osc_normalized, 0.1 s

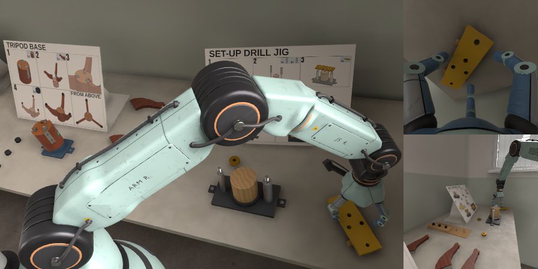R 305 -516 50, 0 -1 -100, 56 -83 1, 92, tips 0 -54 146, 47 27 147, -47 27 147. Base. Camera -183 -424 904, 57 33 -75, 31 -93 -17

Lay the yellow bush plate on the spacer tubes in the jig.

[0.003, -0.001, -0.043, 0.000, 0.000, 0.000, -0.30, 0.000, 0.000, 0.000, 0.000, 0.000, 0.000, 0.000, 0.000, 0.000, 0.000, 0.000, 0.000]
